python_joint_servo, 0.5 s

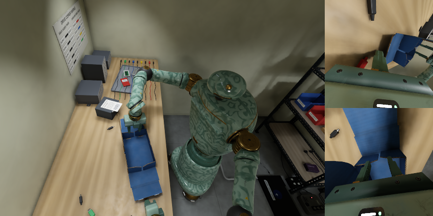R joints 113 28 -90 95 -122 113 126, 547 -112 927, 5 -1 -100, -99 10 -5, 48. L joints 95 51 -84 69 -77 92 -23, 600 255 869, -5 -72 -69, -8 -69 72, 0. Torso joints 196. Base. Camera 696 425 1714, -34 -60 -73, -91 40 10
right.servo_j([1.981, 0.494, -1.575, 1.660, -2.130, 1.968, 2.194])
right.gripper.move(0.048)
left.servo_j([1.650, 0.889, -1.459, 1.206, -1.342, 1.607, -0.394])
left.gripper.move(0.000)
torso.move(0.196)
base.move(0.000, 0.000, 0.000)

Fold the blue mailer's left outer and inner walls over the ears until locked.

right.servo_j([1.951, 0.495, -1.582, 1.660, -2.138, 1.946, 2.206])
right.gripper.move(0.050)
left.servo_j([1.618, 0.856, -1.428, 1.264, -1.258, 1.522, -0.311])
torso.move(0.198)
